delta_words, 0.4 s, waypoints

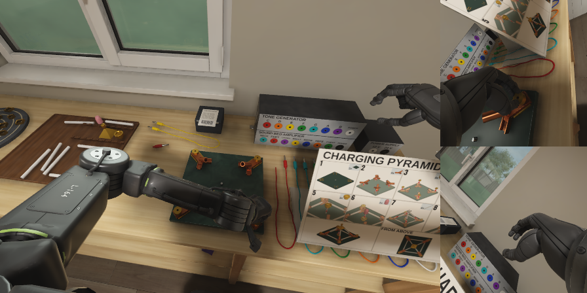R 349 257 337, -19 76 62, -22 -65 73, 28, tips 13 19 105, 20 59 105, 5 60 105, -8 34 55, -18 33 50. L 113 578 223, 0 100 1, -82 0 -58, 9, tips 7 -29 102, 20 -49 104, 5 -52 104, -8 -34 52, -17 -33 46. Base. Head 8 48. Camera 629, 0 74 67, 100 0 0

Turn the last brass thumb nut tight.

R right 1 down 1 away 1 tipaway 0t500500500i500499500r500500499l500500500 L left 1 down 10 near 2 tipnear 1 cw 36 close 9t507492498i499504499m500504498r500500497l500500497 B500500500 E501500
